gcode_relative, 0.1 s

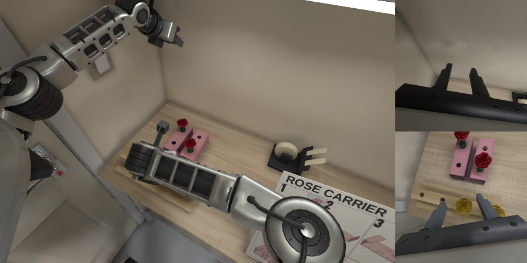R 449 80 153, 47 22 -86, 43 -90 0, 65. L 757 220 371, 77 0 -64, 0 -100 0, 40. Camera 227 -150 655, 57 29 -77, 47 -88 2

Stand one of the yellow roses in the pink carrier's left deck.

T1 G91 G1 X-0.1 Y0.1 Z-10.0 A0.0 B0.0 C0.0 S62.4
